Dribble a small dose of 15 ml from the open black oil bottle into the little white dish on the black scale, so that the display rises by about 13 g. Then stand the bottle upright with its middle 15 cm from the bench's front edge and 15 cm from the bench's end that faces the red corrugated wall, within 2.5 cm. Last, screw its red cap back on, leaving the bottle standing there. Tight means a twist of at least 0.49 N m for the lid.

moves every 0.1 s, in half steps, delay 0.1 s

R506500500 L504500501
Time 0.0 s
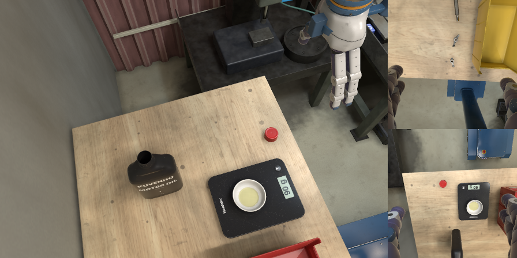C562 R551616335505600502527501404126t500425646i512574647m488574647e628587334 L570639164500600500474500596126t500575645i512426647m488426647e653583187

R506498503 L504494501
R504500501499500499500e451500478 L504486501e452514488
R504502501500500497500e455490483 L504478501e453502487
R504500501e458482485 L504470501e453492487
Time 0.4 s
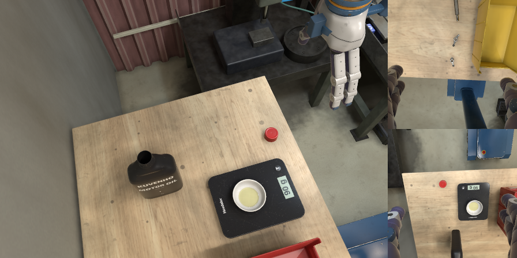C562 R551616335506600502527500404126t500425646i512574647m488574647e628586334 L570637164501600500474500596126t500575645i512426647m488426647e653582187

Re459478490 L507468501e453492487
R507496501500502500500e461480488 L507470501e453492487
R508490503e463484486 L504474501e452498488
R508486503e463490483 L504482501e451508487
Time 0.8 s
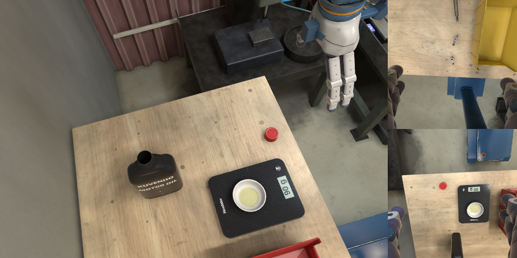C562 R550618335509600503526500404126t500425646i512574647m488574647e628581337 L570631164500600500474500596126t500575645i512426647m488426647e653576187

hold
hold
hold
L504496501
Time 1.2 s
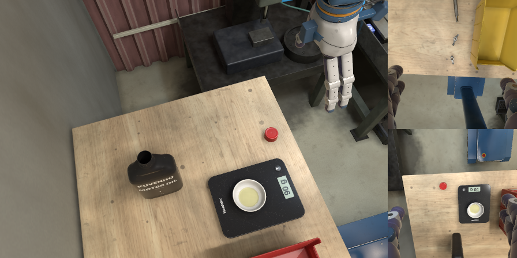C562 R549618335509600503526500404126t500425646i512574647m488574647e628579338 L570629164501600500474500596126t500575645i512426647m488426647e653573187

hold
R510484502497500506500t500506500i500493500m500493500
R500492500496500510500t500512500i500488500m500488500
R487502498493498515500t500511500i500489500m500489500
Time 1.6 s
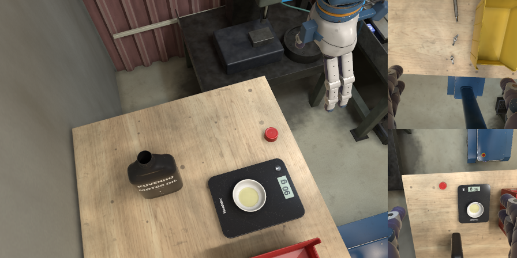C562 R549618335508600502526500404124t500429646i512569647m488569647e628579337 L570629164501600500474500596126t500575645i512426647m488426647e653574187

R468514495491498523500t500509499i500490499m500490499
R451526492488498531500t500506500i500496500m500496500
R441534488486498534500i500497500m500497500
R438536485484498535500t500504502i500493501m500493501
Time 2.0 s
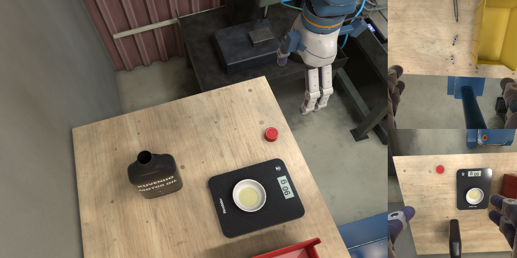C562 R539625332493600496528498404101t500440646i512558647m488558647e628580340 L570629164500600500474500596126t500575645i512426647m488426647e653573187

R439536487486498537500t500501500i500499500m500499500
R439540487487498535500t500504500i500495500m500495500
R438540485486498537500t500517500i500487500m500487500
R438542485486498537500t500503500i500498500m500498500
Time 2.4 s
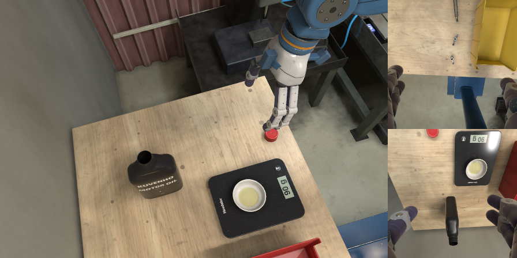C562 R523634328470594486531495405093t500444646i512554647m488554647e627584345 L570629164500600500474500596126t500575645i512426647m488426647e653573187

R441548485484498535500t500495499i500506499m500506499
R446552485486498537500i500509499m500509499
R452556488487500538500
R458554488487500535500
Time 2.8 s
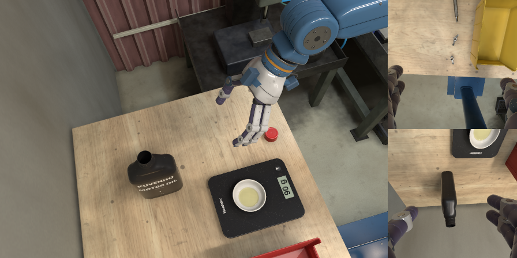C562 R509643324447581475534494406095t500443646i512555647m488555647e625590352 L570629164500600500474500596126t500575645i512426647m488426647e653573187

R459556487487500532500i500501500m500501500
R462556487487500532500
R472554488493502532500
R483554486491504531500
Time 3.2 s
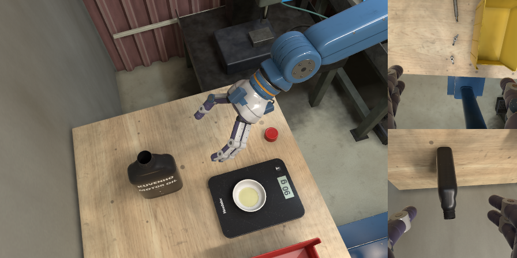C562 R497653320429563468536494407097t500442646i512557646m488557646e622598358 L570629164500600500474500596126t500575645i512426647m488426647e653573187

R496552487491504531500
R504550493488508534500
R506548492493510538500
R510544496500512537500
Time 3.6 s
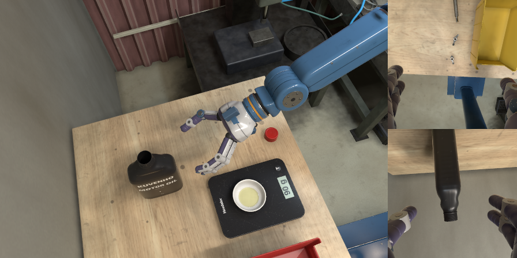C562 R489662317415541467534496406098t500442646i512557646m488557646e615605360 L570629164500600500474500596126t500575645i512426647m488426647e653573187

R518538496497512531500
R518528499495508530500
R517520503496506521500
R515512507498504513500
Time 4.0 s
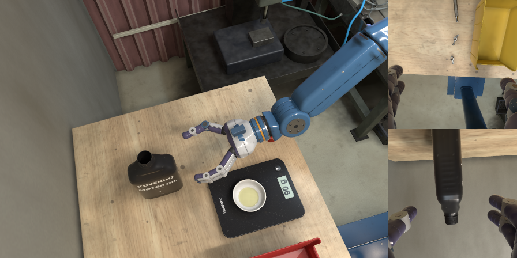C562 R489670316406520473528500404098t500442646i512557646m488557646e610611360 L570629164500600500474500596126t500575645i512426647m488426647e653573187

R511504509500504506500
hold
hold
hold
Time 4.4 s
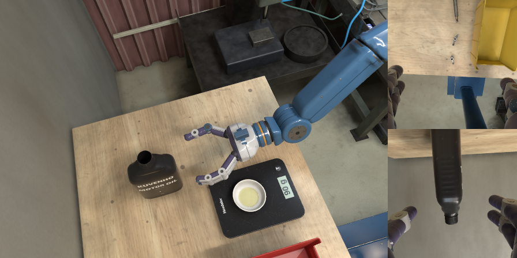C562 R490672315405516474527500404098t500442646i512557646m488557646e608612360 L570629164501600500474500596126t500575645i512426647m488426647e653573187

hold
hold
R510494510
hold
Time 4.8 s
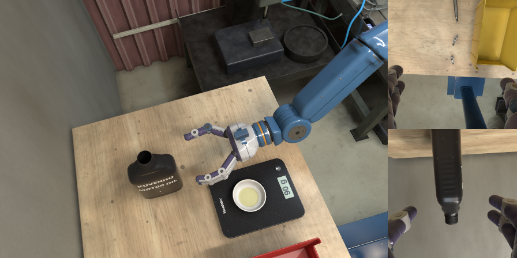C562 R490672316405516474527500404098t500442646i512557646m488557646e608612360 L570629164501600500474500596126t500575645i512426647m488426647e653574187

R510494510
hold
hold
Rt500502500i500498500m500498500
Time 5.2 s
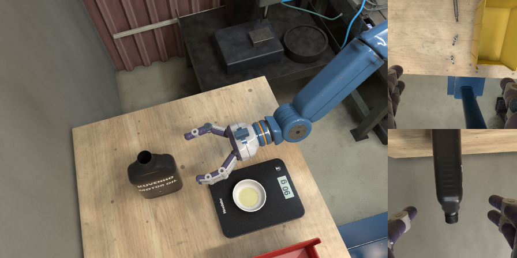C562 R490671316405516474527500404098t500442646i512557646m488557646e609612360 L570629164501600500474500596126t500575645i512426647m488426647e653574187

R498500510t500506500i500495500m500495500
R486502508t500505500i500495500m500495500
R467508501501502499500i500494500m500494500
R452514491i500494500m500494500
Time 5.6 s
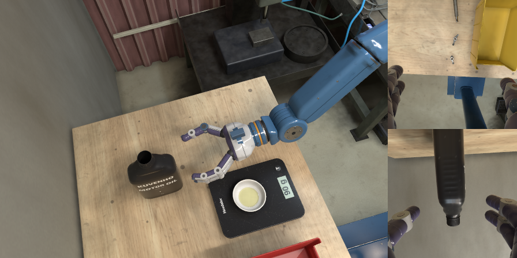C562 R487672316405516474526500404089t500447646i512553646m488553646e607611358 L570629164500600500474500596126t500575645i512426647m488426647e653573187

R442518484t500501500i500494500m500494500
R442518481t500497500i500494500m500494500
R445518484i500495500m500495500
R449518485501500501500i500495500m500495500
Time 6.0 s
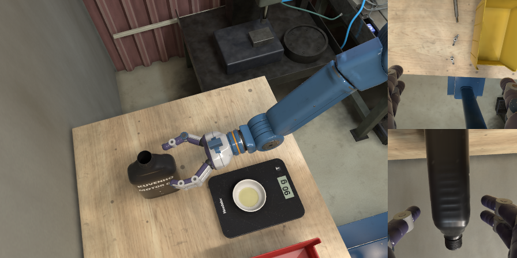C562 R473676312405517474526500404083t500446646i512546646m488546646e594610341 L569629164500600500474500596126t500575645i512426647m488426647e653573187

R465512490t500499500i500495500m500495500
R477508494i500495500m500495500
Ri500495500m500495500
R504498504i500495500m500495500
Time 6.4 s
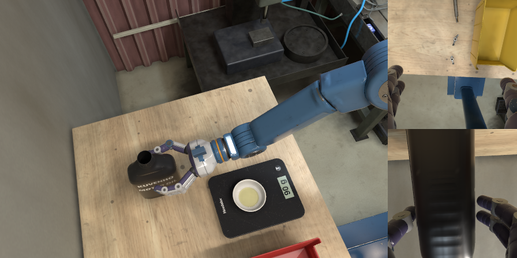C562 R465680309405517474527501404079t500444646i512540646m488540646e586614330 L569629164501600500474500596126t500575645i512426647m488426647e653573187

R506496506499500501500i500495500m500495500
Ri500495500m500495500
Ri500495500m500495500
Ri500495500m500495500
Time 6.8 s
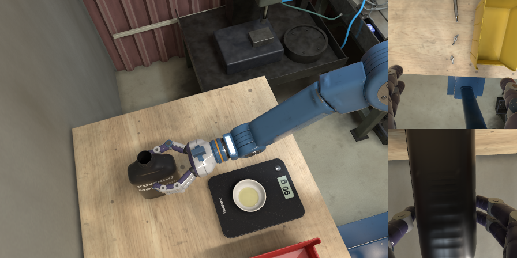C562 R465680309405516473527500404074t500444646i512535646m488535646e586615330 L570629164500600500474500596126t500575645i512426647m488426647e653573187

Ri500495500m500495500
Ri500495500m500495500
Ri500495500m500499500
Rt500510500i500498500m500498500
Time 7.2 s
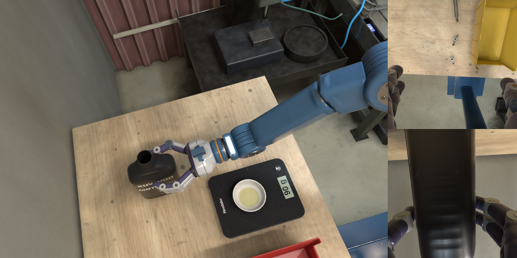C562 R465680309405516473527500404069t500444646i512530647m488530647e586615330 L570629164501600500474500596126t500575645i512426647m488426647e653573187

Rt500521499i500491498m500491498
Rt500532496i500482495m500482495
Rt500533493i500477492m500477492
Rt500528494
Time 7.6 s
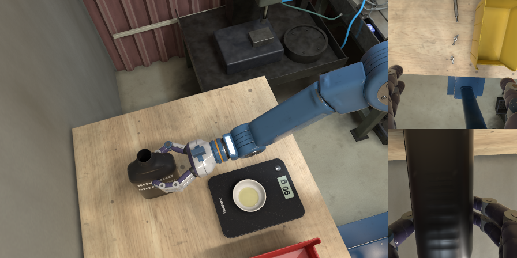C562 R465680309405516473527500404051t500458645i512527646m488527646e586615330 L570629164501600500474500596126t500575645i512426647m488426647e653573187

Rt500532492i500472491m500473491
hold
R507494504
R507480504i500474491
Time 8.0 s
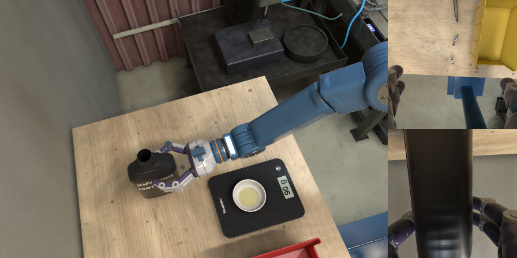C562 R465680309405516473527500404049t500459645i512525646m488525646e586615330 L570629164501600500474500596126t500575645i512426647m488426647e653573187

R507462504
R506448503
R508446503
R510462504
